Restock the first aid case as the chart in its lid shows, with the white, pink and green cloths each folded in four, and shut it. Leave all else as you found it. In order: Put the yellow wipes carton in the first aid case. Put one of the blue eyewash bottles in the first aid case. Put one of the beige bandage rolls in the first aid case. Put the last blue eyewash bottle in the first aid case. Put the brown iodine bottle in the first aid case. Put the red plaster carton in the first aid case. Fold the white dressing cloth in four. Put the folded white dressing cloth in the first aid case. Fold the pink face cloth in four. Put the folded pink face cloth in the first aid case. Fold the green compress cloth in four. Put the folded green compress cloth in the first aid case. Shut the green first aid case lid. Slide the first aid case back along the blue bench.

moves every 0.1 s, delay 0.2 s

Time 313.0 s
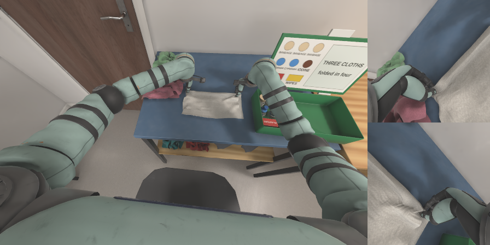C563 R572624358498598479512521597001t513535603i518547605m503548604e597592276 L508624366497598479488479403000t513465603i517453604m504455603e443574311 E506554

R499494501t500494500i500504500m500503500 L499494501t500507501i500496501m500496501
R500492500t500498500 L499493500t500502500
R500490499 L499491499m500501500
R499488498 L499488498t500499500i500501500
R499486496 L499486495
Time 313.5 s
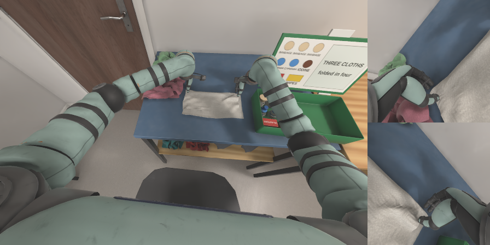C563 R572622359498598479512521597021t513523604i518556605m503556605e596591278 L508622367497598480487479403021t513478604i518444606m504443606e444573311 E506554

R499486494 L499486493
R499490495 L499491495
L499496498
hold
hold
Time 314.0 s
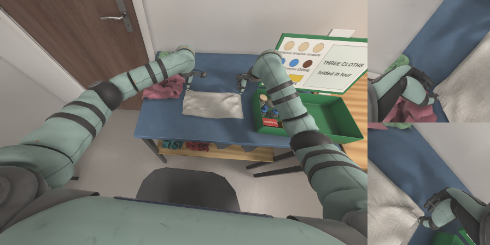C563 R572617358498598480512521597021t513522604i518556605m503556605e597590278 L508617366497598480487480403020t513477604i518445606m504444605e442571312 E506554

hold
R497498494502500500500 L499498494502500500500
R495499489505500499500 L500498488505500499500
R494500485507501499500 L500499482507500499500
R493500481509500499500 L500500478509500499500
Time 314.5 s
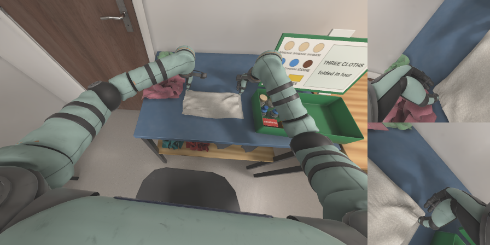C563 R571617356498598482512518598021t513522604i518556605m503556605e598591277 L508617364497598482487482402020t513477604i518445606m504444605e441572312 E506554

R492501479510500499500 L500501476510499499500
R492503478510500499500 L500503475510500498500
R491506477508500500500 L500505475507500499500
R492508478504500500500 L500508477504500499500
R495510484 L500510483
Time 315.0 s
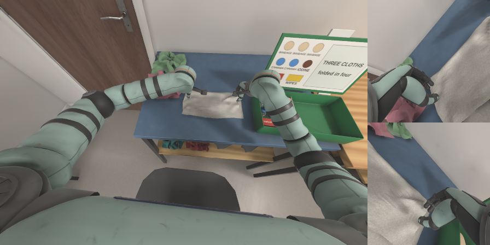C562 R568619347500600499513501599021t513522604i518556605m503556605e602598265 L508618353500600499487499401020t513477604i518445606m504444605e434578309 E506554

R497511491500500500500 L500511489500500500500
R498509495 L500510495
R499507497 L499507498
L499503499
hold
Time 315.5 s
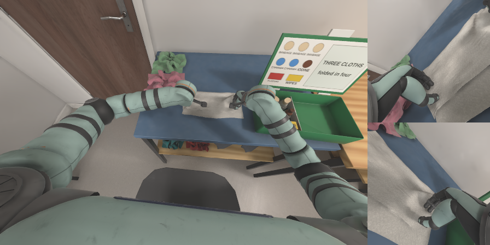C562 R566624341500600502513498599021t513522604i518556605m503556605e602603257 L509624347501600502488502401020t513477604i518445606m504444605e432583306 E506554

hold
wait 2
R499500499
L500499499
hold
R500500499 L499499498
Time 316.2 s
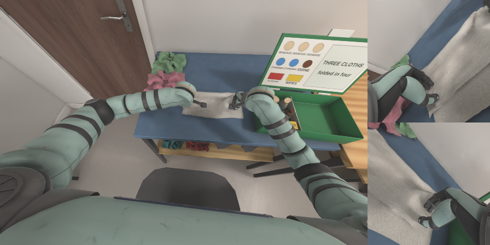C562 R566625341500600502513498599021t513522604i518556605m503556605e602603257 L508625347500600502488502401020t513477604i518445606m504444605e432583305 E506554

R499500497 L499500497
R499500496 L499500496
R499500496 L499499496
R499500496 L499499496t500501501
R499500495 L499499495
R500500495 L499500495t500502501
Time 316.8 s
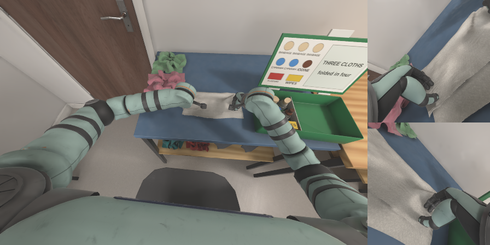C562 R565626340500600502513498599020t513524604i518556605m503556605e602603256 L508625346500600502488502401019t513476604i518445606m504444605e432584305 E506554

R500499496t500498501 L499500496t500502500
R499499497 L499499497t500503500
hold
hold
Rt500497501 L500499499t500502500
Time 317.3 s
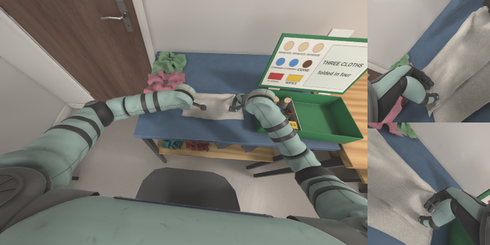C562 R565626338500600502513498599019t513524604i518556605m503556605e603604255 L508625344501600502488502401019t513476604i518445606m504444605e431584305 E506554

hold
R500497498500498499500t500496500 L500497498500502500500t500503501i500499500m500499500
R499492498501495499500t500496500 L499492498500505500500
R499489498501492500500m500501500 L499488498501508500500t500501500
R500489497500488500500t501500500 L499488497501511500500t500499500
R500490496500485500500t500501500 L499491496500514500500
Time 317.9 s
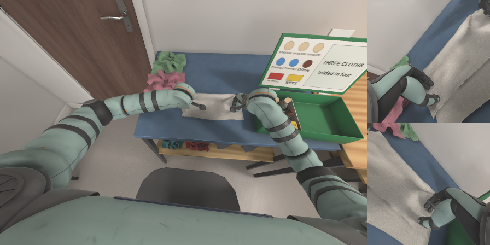C563 R565624337500600502508498600023t512521605i518556605m503556605e603603255 L508623344500600502482502402023t512480605i518444606m504444605e430584305 E506554

R500492495500484500500 L499493495500515501500t500499500
R500495495500484500500t500501500 L500495494500516500500
R500496494500483500500 L500496494499516500500
R500496494500483500500 L499496494499516500500
R500496494500483500500 L499496493500516500500
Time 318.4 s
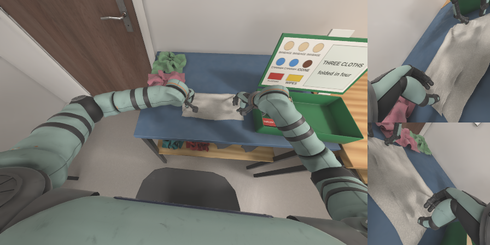C562 R565620336500600502479498598023t513521605i518556605m503557605e610598254 L508620341500600502456502410022t513479605i518444606m504444605e425580306 E506554

R501496493499483500500 L499497492500516500500
R501496493499484500500 L499497492499516500500
R500497493500484500500 L499497493499516500500
R501498493500483500500 L500497493500517500500
R501498493499483500500 L499498493500517500500
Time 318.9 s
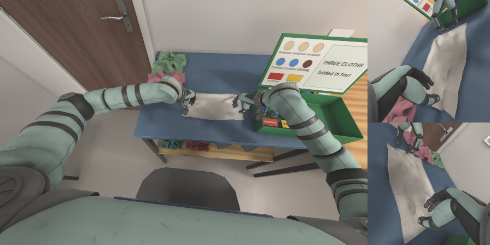C562 R566619332500600501449499586022t513522605i518556605m503557605e616593252 L508619338500600501431501428022t513479605i518444606m504444605e419576306 E506554

R500497494499483500500 L499498493499516500500
R499498494500483500500 L499498494499516500500
R499498494500483500500 L499498494500516500500
R500498495500484500500e498498505 L499499494500515500500
R500499496500484500500e497499506 L499499495500515500500
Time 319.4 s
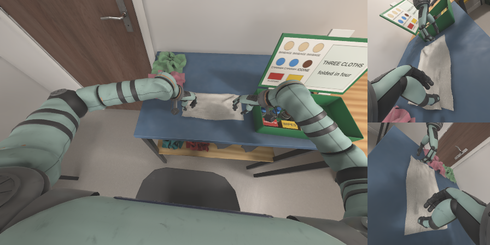C562 R566619329500600501424499565022t513522605i518556605m503557605e619589252 L508619335500600500412500453022t513478605i518444606m504444605e416573306 E506554

R499500495499483499500e498498508 L499499495500515500500
R499500495499483499500 L499500495500514501500
R499500496500484500500 L499501496499514501500
R499501496500483500500 L499502496499514500500
R499503495500483500500 L499502495500514500500
